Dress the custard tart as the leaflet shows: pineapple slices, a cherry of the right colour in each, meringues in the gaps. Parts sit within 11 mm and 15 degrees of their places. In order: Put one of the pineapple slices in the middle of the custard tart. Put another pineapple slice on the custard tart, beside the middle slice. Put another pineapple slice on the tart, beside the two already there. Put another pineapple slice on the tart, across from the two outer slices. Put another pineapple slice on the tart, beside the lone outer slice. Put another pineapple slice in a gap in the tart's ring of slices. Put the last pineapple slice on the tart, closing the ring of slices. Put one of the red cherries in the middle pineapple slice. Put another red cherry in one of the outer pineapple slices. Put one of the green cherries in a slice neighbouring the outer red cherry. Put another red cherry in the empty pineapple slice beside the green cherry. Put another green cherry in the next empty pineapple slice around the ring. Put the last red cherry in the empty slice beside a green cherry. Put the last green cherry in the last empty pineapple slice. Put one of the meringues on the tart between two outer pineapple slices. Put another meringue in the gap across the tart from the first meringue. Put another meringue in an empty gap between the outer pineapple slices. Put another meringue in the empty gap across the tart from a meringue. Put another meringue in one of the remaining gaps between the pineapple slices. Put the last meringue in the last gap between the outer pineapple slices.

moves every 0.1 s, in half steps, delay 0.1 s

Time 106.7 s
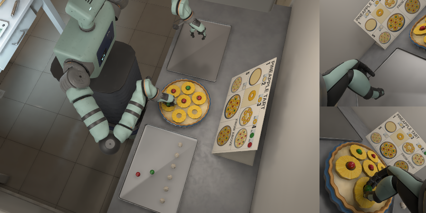C567 R484813383500600500599500486015t513523605i521549606m505551606e423773321 L524790465500600500405500532024t513486605i513435606m505463562e482728542

Rt500498500i500503500m500503500
R500496500t500498500i500503500m500503500
R500482500t500495500i500508500m500506500
R495466496t500492499i499514499m500509500
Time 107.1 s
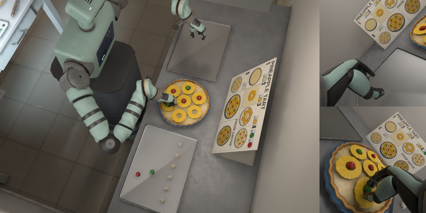C567 R484813383500600500599500486020t512521605i521552606m505554605e423773321 L524790465500600500405500532024t513486605i513435606m505463562e482728542

R487460474498504499500t500496500i499510500m500507500
R475464449498506499500i499506500
R463474421500510500500i500501500
R457482403502512501500
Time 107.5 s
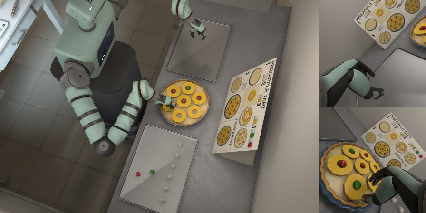C567 R481805376500600500598500482034t512516605i520563606m506562605e420766317 L524790465499600500405500532024t513486605i513435606m505463562e482728542

R454490398500512500500
R454494398500512500500
R454498398499512502500
R454500398499512502500
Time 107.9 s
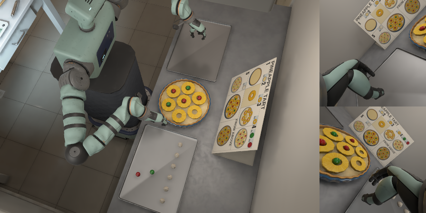C567 R471804353500600500596500473034t512516605i520563606m506562605e397754308 L524790464500600500405500532024t513486605i513435606m505463562e482728542

R457502398500512500500
R455504397500512500500
R454506398500512500500
R454508398500512500500
